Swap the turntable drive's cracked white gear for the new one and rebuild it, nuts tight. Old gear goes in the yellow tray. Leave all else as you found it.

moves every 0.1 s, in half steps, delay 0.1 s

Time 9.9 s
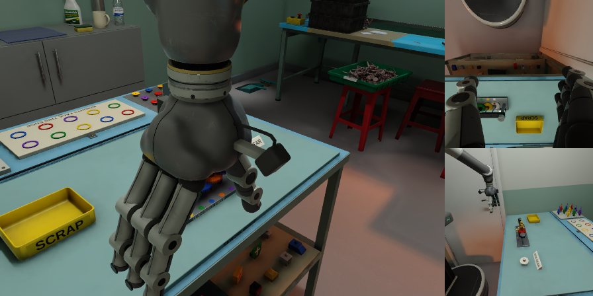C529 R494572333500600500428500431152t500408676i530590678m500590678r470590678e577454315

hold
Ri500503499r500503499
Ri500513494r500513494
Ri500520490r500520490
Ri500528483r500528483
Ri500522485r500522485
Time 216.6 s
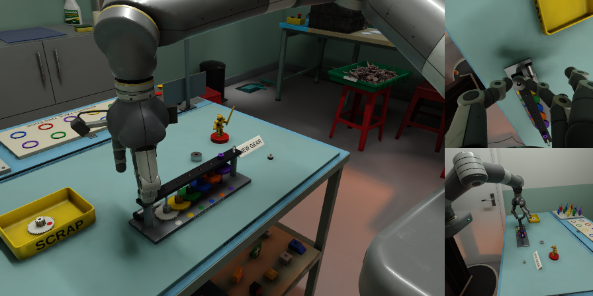C529 R466594384500600500471500596023t500475676i530594676m500522678r470595676e558505415

R502500501500598500500e502508504
R502500501500596500500
R502500501500596500500e500510504
R502500501500598500500
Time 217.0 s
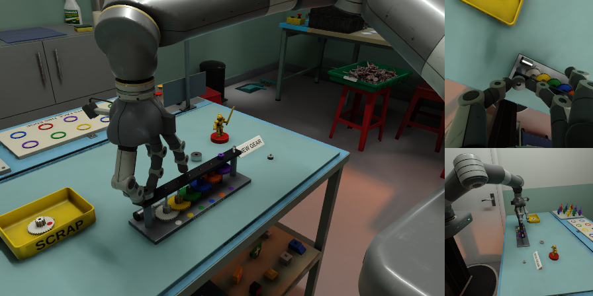C529 R466594384500600500544500590023t500475676i530594676m500522678r470595676e558507415

R502502501500596500500t500505499m500494498e500510504
R502500501500584500500t500501500m500499500
R502500501500554500500t500499500m500501500
R502500501500488500500t500498500m500502500e499478490
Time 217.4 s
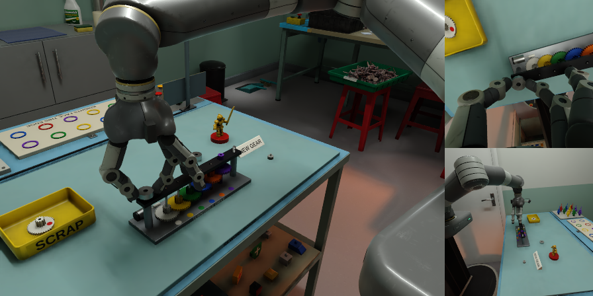C529 R466594384500600500590500544025t500474676i530594676m500522678r470595676e558508416

R502502501500430500500t500497500m500504500
R501500498500406500500t500497500m500504500
R501500498500402500500t500497499i500502499m500504500r500502499e498494496
R500498500500404500500
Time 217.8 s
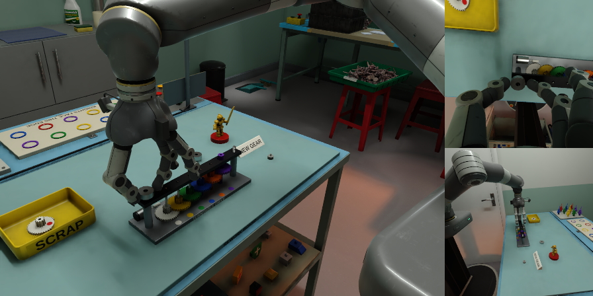C529 R466594384500600500558500582032t500471676i530594676m500526678r470595676e558504414

R500500500500406500500t500499500i500508496r500508496e498498499
R500500500500404500500i500515492r500516491
R500500500500404500500i500521488r500517490e499496497
R500498500500406500500i500516490r500516490
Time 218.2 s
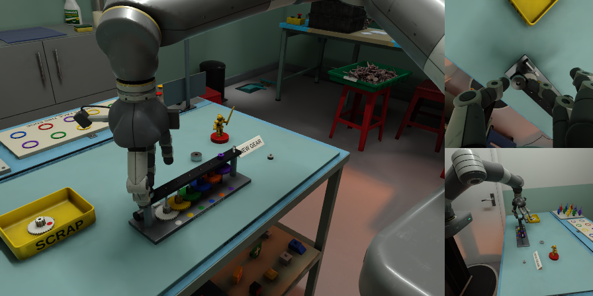C529 R466594385500600500488500599035t500469676i530605670m500528678r470606670e558503414

R500498500500406500500i500512491r500512491e498498499
R498500499500404500500i500509493r500510492
R498502499500404500500e498500499
R500500500500404500500i500504497
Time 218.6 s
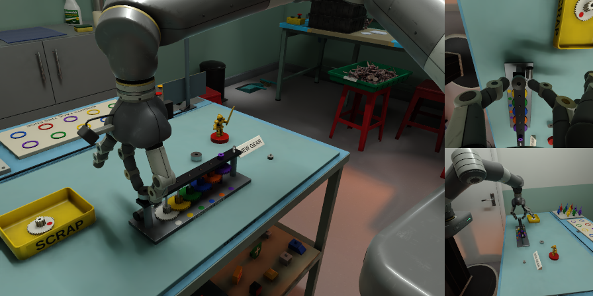C529 R466594384500600500425500566035t500469676i530622659m500528678r470622659e558502413

R502498501500406500500e501498498
R500498500500406500500r500501499
R500500500500406500500e500500500
R500500500500404500500
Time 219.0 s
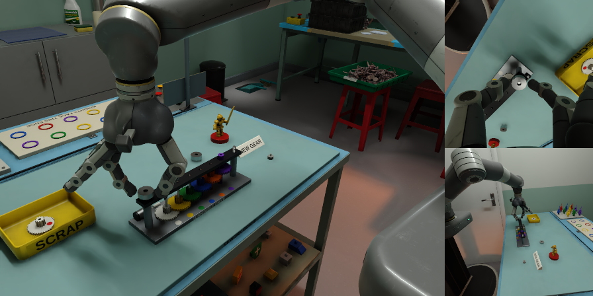C529 R466594384500600500400500499035t500469676i530625657m500528678r470624657e558502413

R500500500500404500500e500498500
R500500500500406500500
R500500500500406500500e500500500
R500500500500404500500
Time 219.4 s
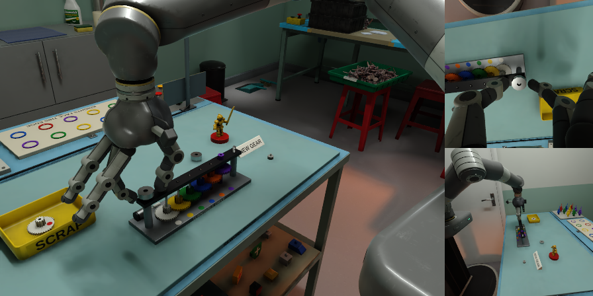C529 R466594384500600500426500433035t500469676i530625657m500528678r470624657e558501413

R500500500500404500500e500498500
R500500500502406501500
R502500501502406501500e503498499
R502498501500406500500
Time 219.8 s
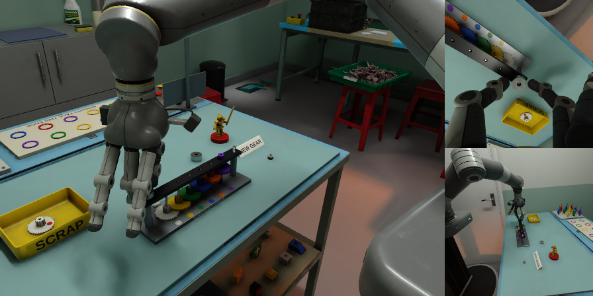C529 R466594384500600500490500401035t500469676i530625657m500528678r470624657e558501412

R500500500500404500500e500502500
R500500500500404500500
R500500500500406500500e498500499
R500498500502406501500t500505500m500495500
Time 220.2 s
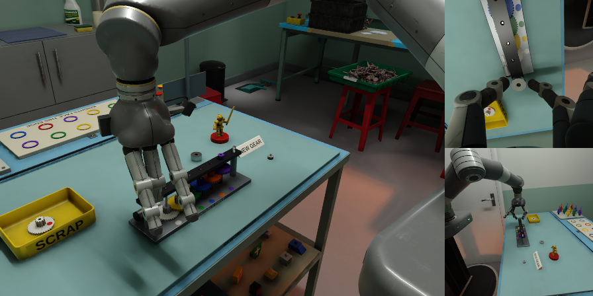C529 R466594384500600500559500419035t500469676i530625657m500528678r470624657e558500412

R500500500502404501500e500500500
R500500500500418500500t500505500m500495500
R500502500500488500500t500501500m500499500
R500500500500560500500t500503499i500499501m500496499r500498502e499502502
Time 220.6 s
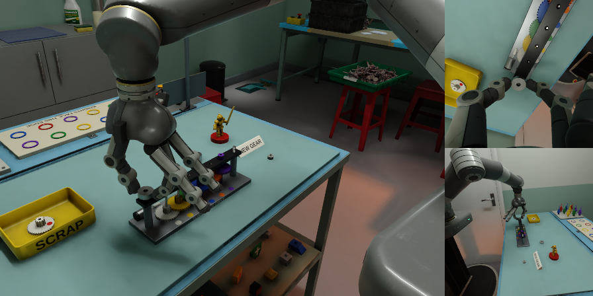C529 R466594384500600500595500467027t500474676i530625657m500523678r470624657e558500412

R501500498500592500500t500505498i500495504m500491497r500494505
R500500500500598500500t500507497i500491508m500488496r500493506e499504502
R500500500500598500500m500489496r500492506
R500500500500598500500t500507498i500492506m500489497r500492506e500502500
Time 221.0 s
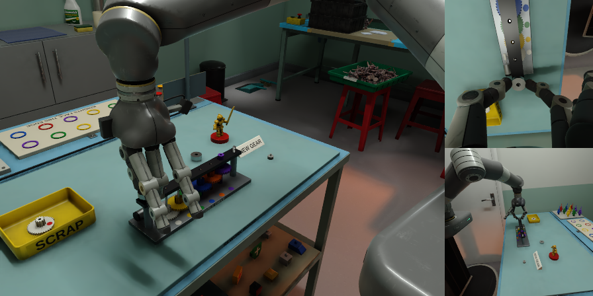C529 R466594384500600500553500415023t500475675i530619662m500522678r470619662e558500412

R500498500500598500500i500492506r500492506
R499498502500596500500i500492506r500492505e501504503
R499500502500596500500i500492505r500492505
R499500502500598500500i500496502m500489496r500492505
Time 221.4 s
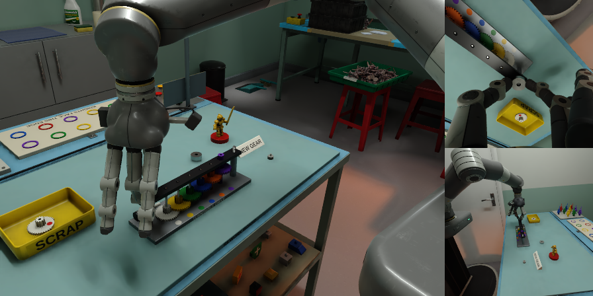C529 R466594384500600500482500402023t500475675i530610669m500522678r470609669e558501412

R499500502500598500500r500492505e502502501
R499500502499598502500i500496502r500492505
R501500503499598502500i500494503r500493503e502506504
R501500503500596500500
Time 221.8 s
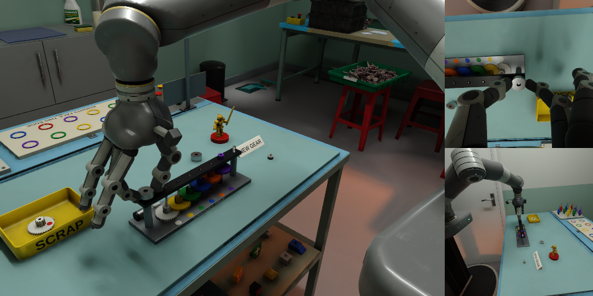C529 R466594384500600500420500440023t500475675i530604672m500522678r470600674e558501413

R501500503500596500500i500495503r500497501e499504502
R501498503500598500500i500495502r500498501
R501500503498598499500e501504503
R502500501498598499500
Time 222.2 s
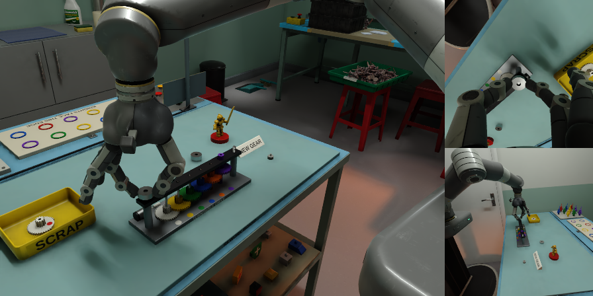C529 R466594384500600500401500511023t500475675i530597675m500522678r470595676e558502413

R502500501500598500500i500498501e502506504
R502500501500596500500
R502500501500596500500e503502502
R502500501500598500500
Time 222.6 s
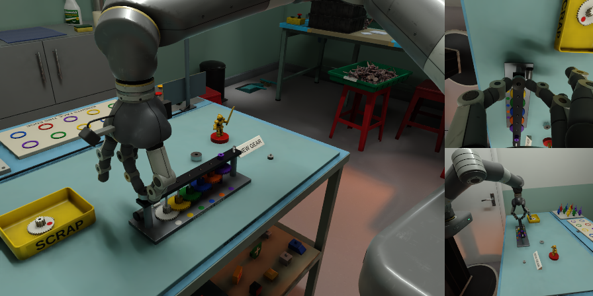C529 R466594384500600500434500575023t500475675i530595676m500521678r470595676e558503413

R502500501500598500500e501506503
R502500501500598500500
R502500501500598500500e502506504
R502500501500596500500
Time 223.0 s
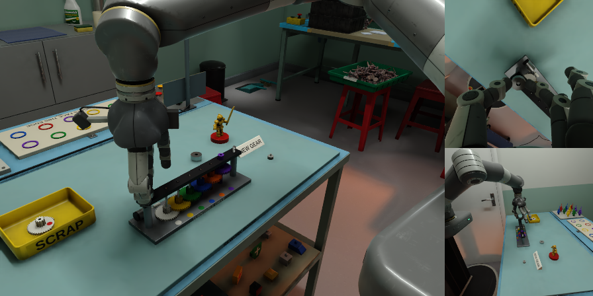C529 R466594384500600500503500600023t500475675i530595676m500521677r470595676e558503414

R502500501500596500500e501506503
R502500501500598500500
R500500500500596500500t500505499m500494498e501506503
R500500500500592500500t500501500m500499500
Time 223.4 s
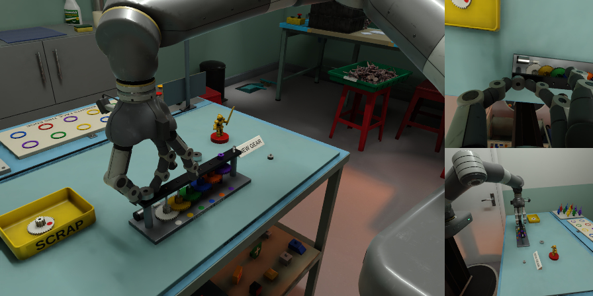C529 R466594384500600500570500572023t500475676i530595676m500521677r470595676e558504414

R500500500500578500500t500499500m500501500e501506503
R500500500500544500500t500498500m500502500
Rt500497500m500503500
Rt500497500m500503500
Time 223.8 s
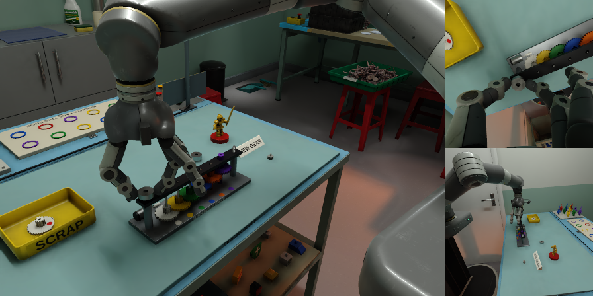C529 R466594384500600500594500533027t500473676i530595676m500523678r470595676e558505415

hold
R500498500500488500500i500512494m500503500r500512494
R500498500500452500500i500517491r500519489
R500500500500418500500i500521487m500502500r500520488e498496499
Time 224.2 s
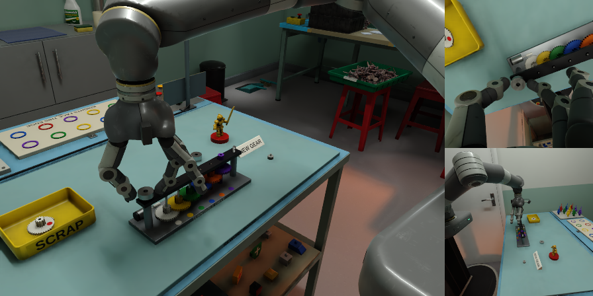C529 R466594385500600500591500541033t500470676i530601674m500526678r470601674e558505415

R500500500500406500500i500516489r500516489
R500500500500404500500i500513490r500512491e498498499
R500500500500404500500i500508493r500508493
R500500500500404500500i500505496r500505496e499498497
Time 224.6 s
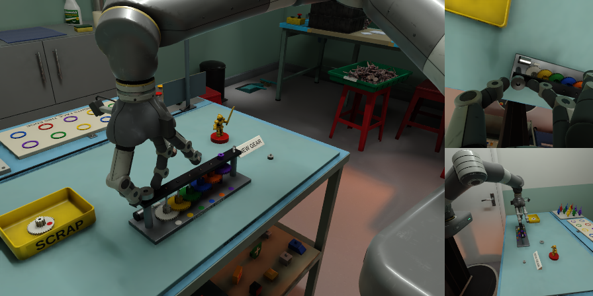C529 R466594384500600500542500591034t500470676i530621660m500528678r470621660e558504414

R500500500500406500500
R500500500500406500500r500501499e497498498
R500498500500404500500
R500500500500404500500r500500499e500498500
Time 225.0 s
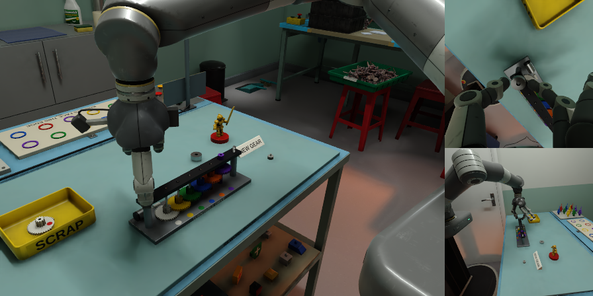C529 R466594384500600500470500596034t500470676i530624657m500528678r470623658e558503414

R500500500500406500500r500504496
R500500500500406500500i500500499r500503497e501498498
R500500500500404500500r500503497
R500500500500404500500i500501499r500503497e500498500
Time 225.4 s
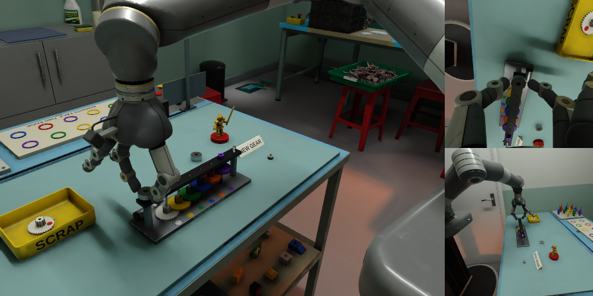C529 R466594384500600500414500551034t500470676i530623659m500528678r470621661e558502413

R500498500500406500500i500503497r500503497
R500500500500406500500i500503497r500503497e500500500
R500500500500404500500i500505496
R500500500500404500500i500503497r500503497e501498498
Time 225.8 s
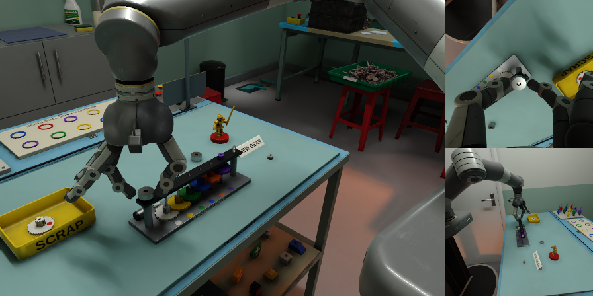C529 R466594384500600500402500481034t500470676i530620661m500528678r470618663e558502413

R500498500500406500500r500503497
R500500500500406500500i500504496r500503497e500500500
R500500500500406500500i500503497r500504496
R502500501500406500500e500500500
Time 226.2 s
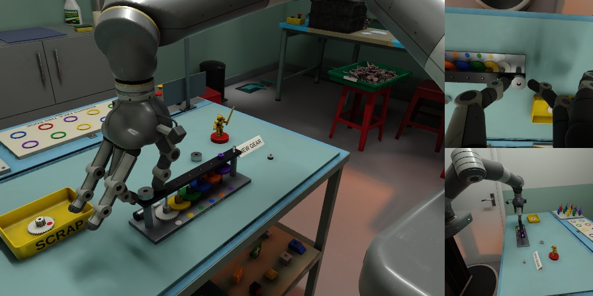C529 R466594384500600500439500420034t500470676i530620661m500528678r470616665e558501413

R500500500502404501500r500506495
R500500500502404501500i500503497e500498500
R500500500500406500500
R502500501500406500500i500503497r500505496e500500500
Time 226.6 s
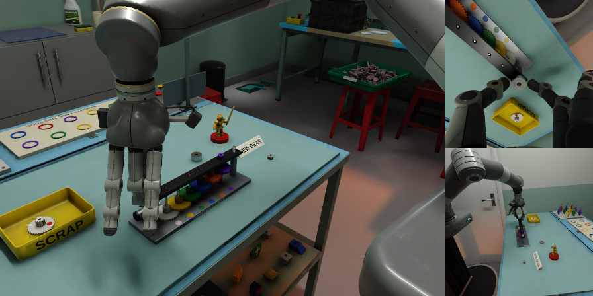C529 R466594384500600500508500400034t500470676i530619662m500528678r470617663e558501412

R500500500500404500500i500506494r500505496
R500500500500404500500r500505496e500500500
R500498500502406501500t500505500m500496500r500504496
R502500501502406501500r500503497e500500500
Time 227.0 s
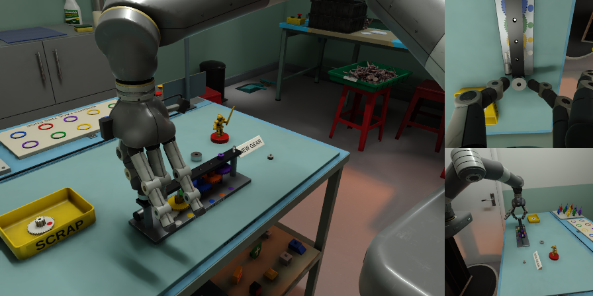C529 R466594384500600500573500431034t500470676i530618662m500527678r470622659e558501412

R500500500500418500500t500505500m500496500
R500500500500486500500t500504500m500496500
R500500500500560500500t500502499i500505495m500497499r500499501e500502500
R501500498500592500500t500504498i500502498m500493497r500494505
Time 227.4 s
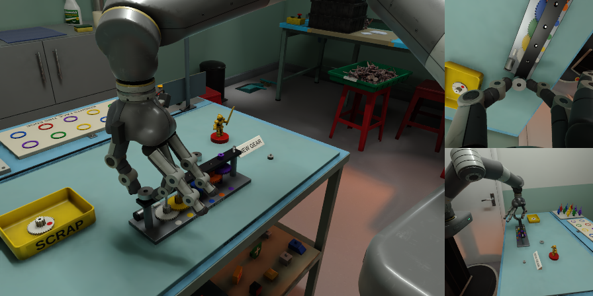C529 R466594384500600500590500456026t500475676i530619662m500524678r470624657e558500412

R500500500500598500500t500507497i500498502m500489496r500493506e499504502
R500500500500598500500i500495504m500490497r500492506
R500500500500598500500t500507498i500494504m500490497r500492506e501504503
R500498500500598500500i500494504r500492506
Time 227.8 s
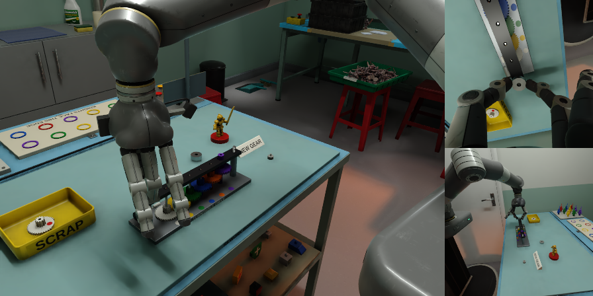C529 R466594384500600500536500407024t500475675i530615666m500523677r470617663e558501412

R500498500500598500500i500494504r500492505e502502501
R500498500500598500500i500493505r500492505
R500498500499598502500i500493504r500492505e499504502
R499498502499596502500i500497502r500492505
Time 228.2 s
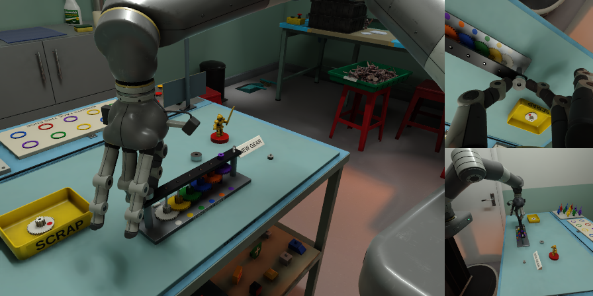C529 R466594384500600500463500407024t500476675i530607671m500523677r470607670e557501412

R499500502498596499500r500492505e499502502
R499500502500598500500i500499501m500489497r500494503
R499500502500598500500i500499500e502502501
R499498502500596500500i500501499r500498501
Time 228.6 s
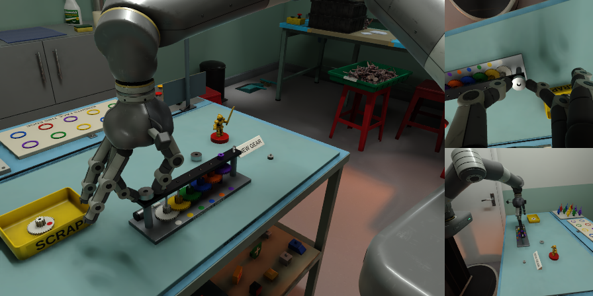C529 R466594384500600500410500457024t500476675i530605672m500522678r470598675e557501413

R499498502500596500500r500497501e501506503
R499500502500598500500i500498501
R501500503500598500500e502506504
R501498503500598500500
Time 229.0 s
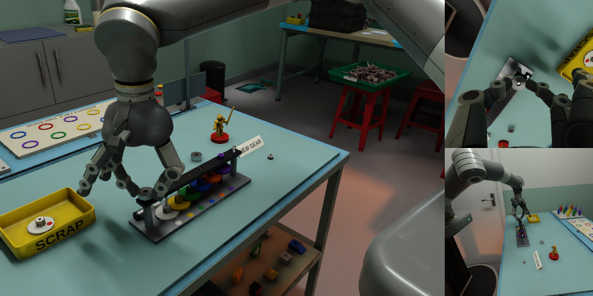C529 R466594384500600500404500529023t500475676i530604672m500522678r470595676e557502413

R501500503500596500500i500497501e502504504
R502500501500596500500
R502500501500598500500i500497501e503504502
R502498501500598500500i500496502
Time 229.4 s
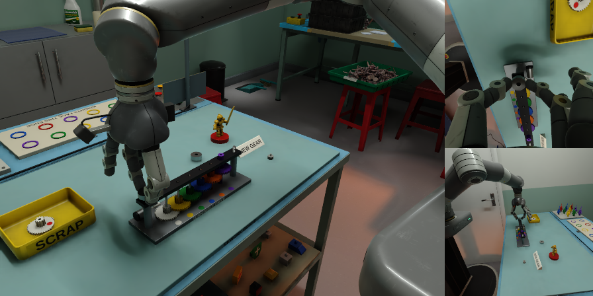C529 R466594384500600500449500586023t500475676i530600674m500522678r470595676e557503413

R502498501500598500500e502506504
R502500501500596500500i500496502
R502500501500596500500e502504504
R502498501500598500500
